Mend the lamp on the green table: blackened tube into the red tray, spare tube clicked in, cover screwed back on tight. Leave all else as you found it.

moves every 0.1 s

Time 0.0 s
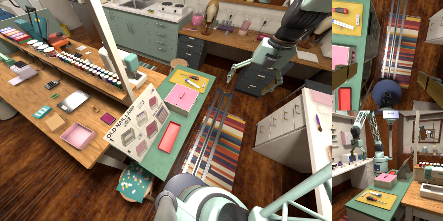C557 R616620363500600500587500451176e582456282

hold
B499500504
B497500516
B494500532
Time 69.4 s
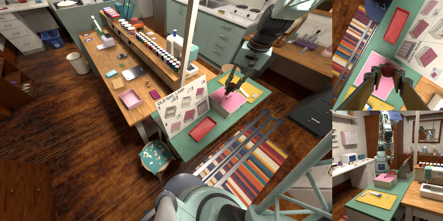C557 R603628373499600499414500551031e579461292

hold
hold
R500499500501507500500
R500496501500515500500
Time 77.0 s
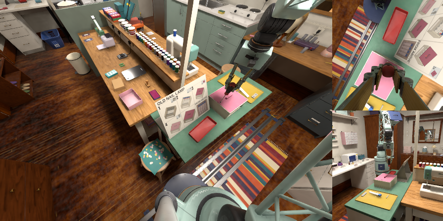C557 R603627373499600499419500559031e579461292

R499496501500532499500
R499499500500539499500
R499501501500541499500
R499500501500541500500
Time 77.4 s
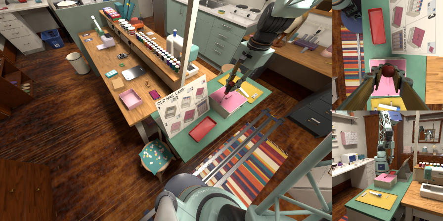C557 R603627373500600500463500593031e578460291

R499500501500541500500
R500500501500541500500
R500500501500541500500
R500499501500541500500
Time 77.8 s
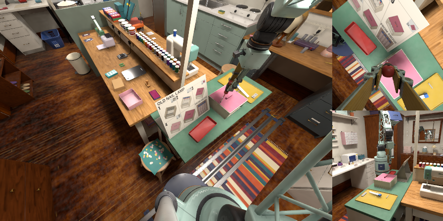C557 R603627373500600500522500597031e578461292

R500499501500541500500
R500500501500541500500
R501500501500541500500
R501500501500541500500
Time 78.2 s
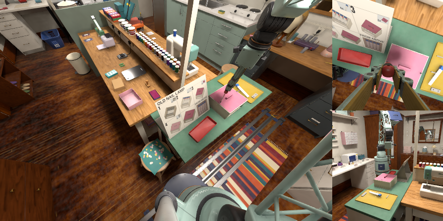C557 R603626374500600500574500567031e578461292

R501499501500541500500
R500500501500541500500
R500500501500541500500
R501500500500541500500
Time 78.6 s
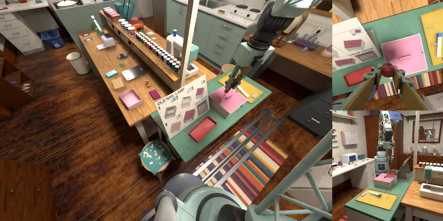C557 R603627374500600500599500513031e578461292

R501500500500542500500
R501500500500541500500
R501500500500541500500
R502500500500541500500
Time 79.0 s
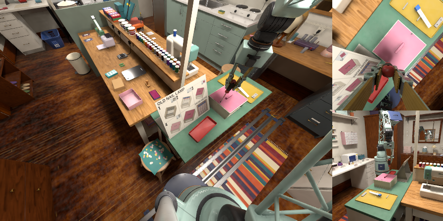C557 R604627374500600500589500454031e579461292

R501499499500541500500
R501499499500541500500
R501500499500542500500
R501500499500541500500
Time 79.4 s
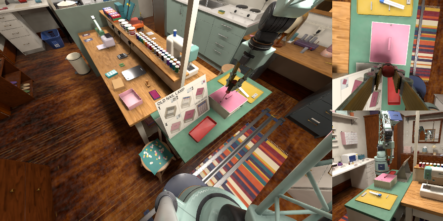C557 R604627374500600500547500411031e579461292

R501500499500541500500
R500499499500541500500
R500500499500541500500
R500500499500541500500
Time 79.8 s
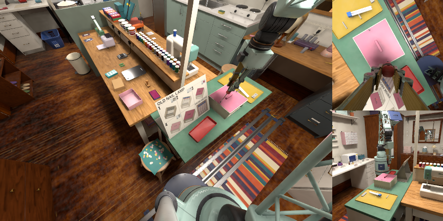C557 R604627373500600500488500401031e579461292

R500500499500541500500
R500499499500541500500
R500501499500534500500
R500505499500518500500
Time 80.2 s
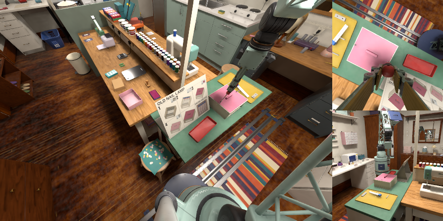C557 R604627373500600500440500420031e579460291

R500506500500497500500
R500504501500476500500
R500502502500463500500
R500502502500458500500
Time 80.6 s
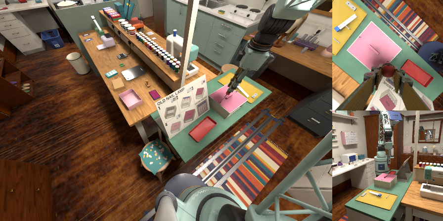C557 R604628373500600500472500404031e579461292

R500502502500457500500
R500502501500456500500
R499502501501456500500
R499502501501457500500
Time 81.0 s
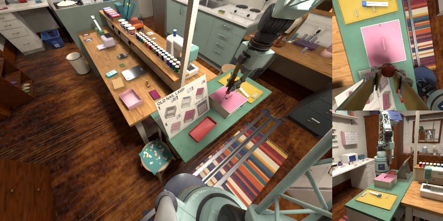C557 R604628374500600500534500406031e579461293

R499502501501457500500
R499502501500457500500
R499502500500457500500
R499502500501457500500
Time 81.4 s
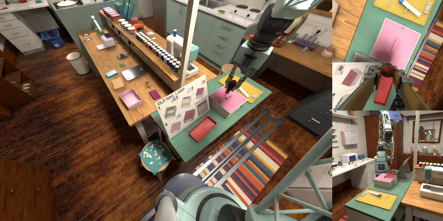C557 R604628374500600500582500443031e579462293

R499502500501457500500
R499502500500457500500
R498502500500457499500
R498502499500456499500
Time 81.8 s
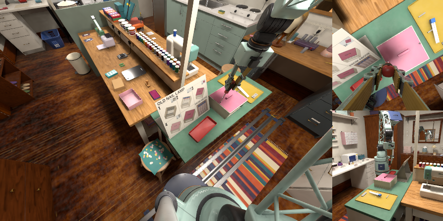C557 R603628374500600500600500501031e579461293

R499502499500456500500
R500502499500457500500
R500502499500457500500
R499502499500457499500
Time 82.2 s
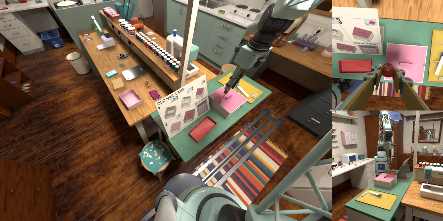C557 R603628374499600500580501559031e579461293

R499502499500457499500
R500502499500457499500
R500502499500456499500
R500502499500456499500
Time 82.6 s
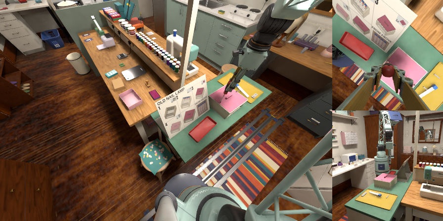C557 R603628373499600500530501595031e579461293

R501502499500457499500
R501502499501457499500
R501502498501457499500
R501502499501457499500
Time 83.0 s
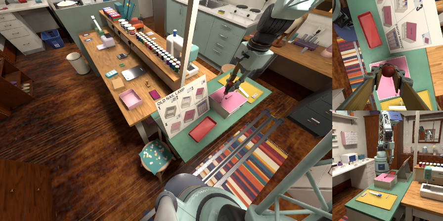C557 R603628373499600500470500595031e579461292

R501502500501457499500
R501502500501457499500
R501502500501457499500
R501502500501461500500
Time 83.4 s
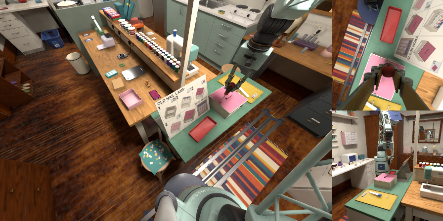C557 R603628372500600499420500560031e578461292

R501502500501477500500
hold
hold
R500499501500506500500
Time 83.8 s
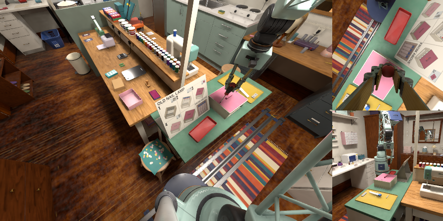C557 R603628372500600500414500550031e579461292

R500496501500515500500
R499496501500526500500
R499497500501536499500
R499499501501541499500
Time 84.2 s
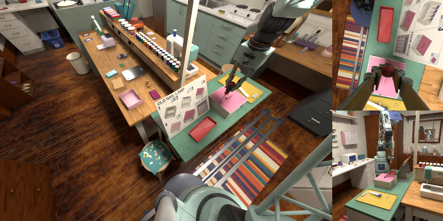C557 R603626373500600500442500582031e578460291

R499500501500541500500
R499500501500541500500
R500500501500541501500
R500499501500541500500
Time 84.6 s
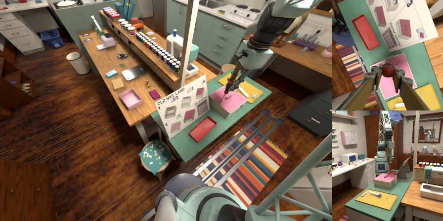C557 R603626373500600500499500600031e578460291

R500500501500541500500
R499500501499541500500
R500500501500541500500
R501500502500541500500
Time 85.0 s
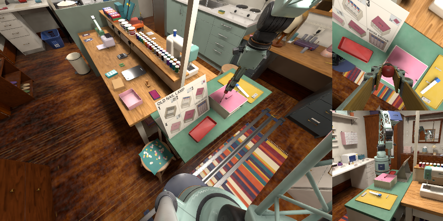C557 R603626374500600500556500583031e578460292

R501500501500541500500
R501500501500541500500
R501500500500541500500
R501499501500541500500
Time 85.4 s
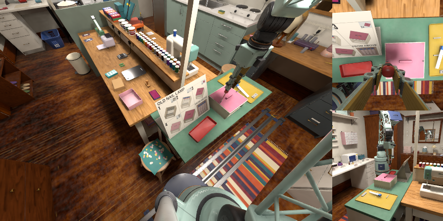C557 R603626374500600500593500536031e578461292

R501499501500541500500
R501500500500541500500
R501500500500541500500
R501500500500541500500
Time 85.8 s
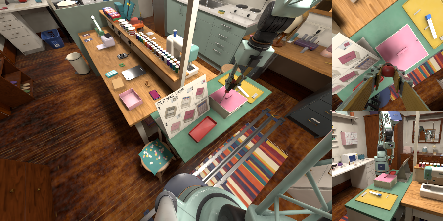C557 R604626374500600500597500477031e578461292

R501500500500541500500
R501500499500542500500
R501499499500542500500
R501499499500541500500
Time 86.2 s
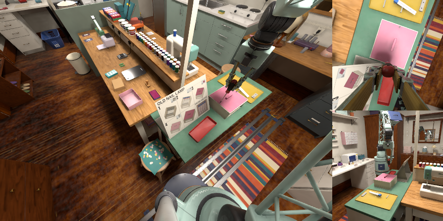C557 R604626374500600500566500425031e579461292

R501500499500541500500
R500500499500541500500
R500500499500541500500
R500500499500541500500
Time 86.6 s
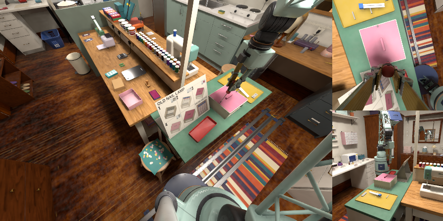C557 R604626373500600500513500401031e579461292

R501500499500541500500
R500500499500541500500
R500499499500541500500
R500500499500540500500
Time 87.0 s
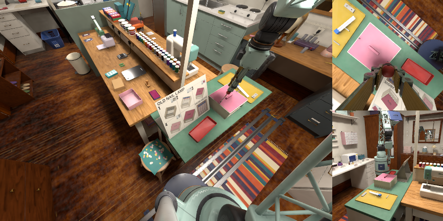C557 R604626373500600500454500411031e579460291

R500502499500528500500
R500506500
R500505501500488500500
R500502501500470500500
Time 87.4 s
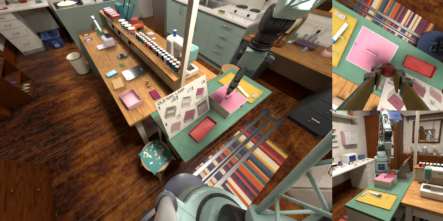C557 R604628373499600500450499413031e579461292

R500502501500460500500
R500502501501457500500
R500502501500456500500
R500502501500456500500
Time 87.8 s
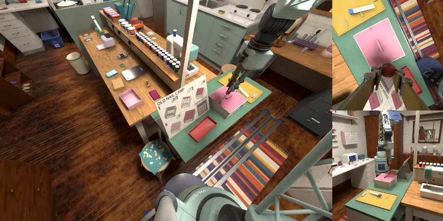C557 R604628374499600500509500400031e579461293

R499502501500457499500
R499502501501457499500
R499502501501457500500
R499502501500457500500
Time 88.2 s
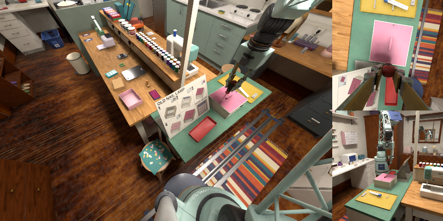C557 R604628374500600500565500424031e579461293

R499502501500457500500
R499502500501456500500
R499502500501456500500
R499502500500457500500
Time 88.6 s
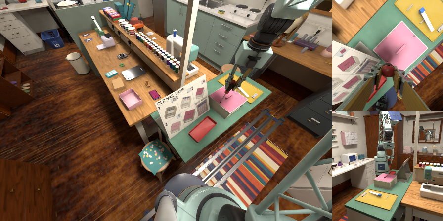C557 R604628374500600500597501477031e579461293

R498502500500457499500
R499502500500457500500
R499502499500456500500
R499502499500457500500
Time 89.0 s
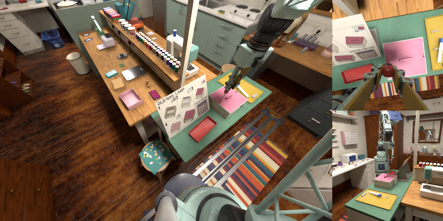C557 R603628374499600500593501538031e579461293

R499502499500457499500
R499502498500457499500
R500502499500456499500
R500502499500456499500
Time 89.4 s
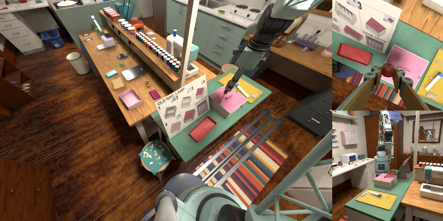C557 R603627374499600500553500585031e578461292

R500502499500457499500
R500502499500457499500
R501502499500457499500
R501502499500457499500
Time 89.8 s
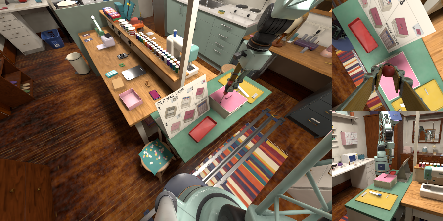C557 R603627373499600500495500600031e579461292

R501502499500457499500
R501502499500456499500
R502502500500456499500
R502502500501457499500
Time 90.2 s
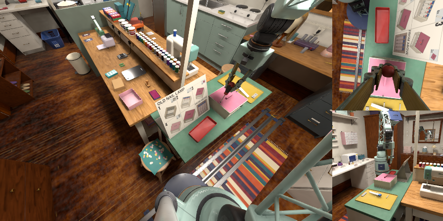C557 R603627373500600499437500578031e579461292

R501502500501457500500
R501502500501467500500
R500502500500484500500
R500502500
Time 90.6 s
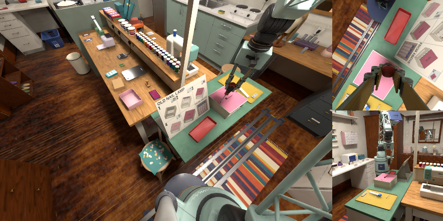C557 R603627372500600499413500550031e579461292

hold
hold
R500500501500504500500
R500497500500511500500
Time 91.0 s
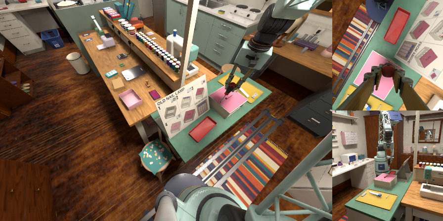C557 R603627372500600499415500553031e579461292

R499495500500521499500
R499496500501532499500
R499499501500539500500
R499500501500541500500
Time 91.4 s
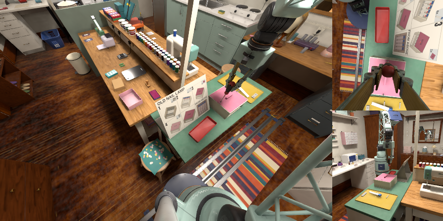C557 R603626373500600500450500586031e578460291

R499500502500541500500
R499500501500541500500
R500500501500541500500
R500500501500541500500
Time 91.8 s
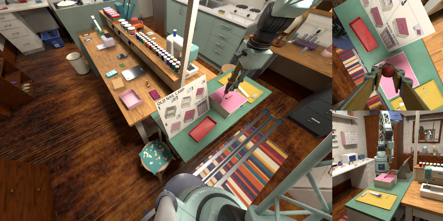C557 R603626373500600500508500600031e578460291

R500500501500541500500
R500500501500541500500
R500500501500541500500
R501499501500541500500
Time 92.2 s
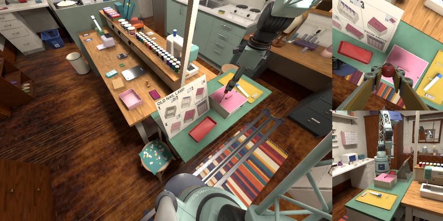C557 R603626374500600500563500578031e578460292

R501500501500541500500
R501500501500541500500
R501500501500542500500
R501499501500542500500
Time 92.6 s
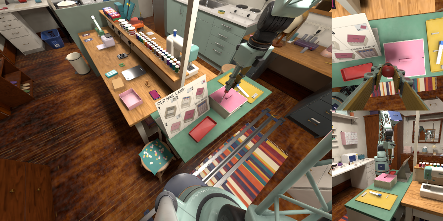C557 R603626374500600500596500528031e578461292

R501499500500541500500
R501500500500541500500
R501500500500541500500
R501500500500541500500
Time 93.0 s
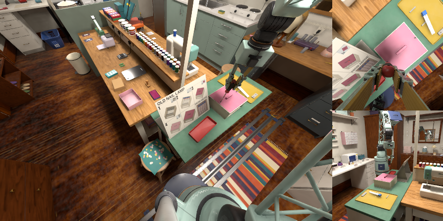C557 R604626374500600500595500468031e578461292

R501500500500541500500
R501500500500541500500
R501500499500541500500
R501499499500541500500
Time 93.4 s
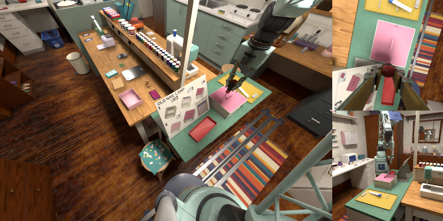C557 R604626374500600500560500420031e579461292

R501499499500541500500
R500500499500541500500
R500500499500541500500
R500500499500541500500
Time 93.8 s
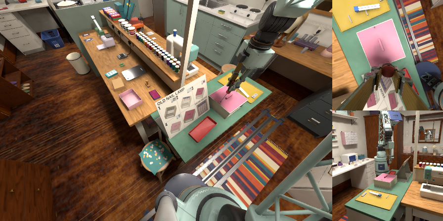C557 R604626374500600500503500400031e579461292

R501500499500541500500
R500500499500541500500
R500499498500541500500
R500501499500534500500
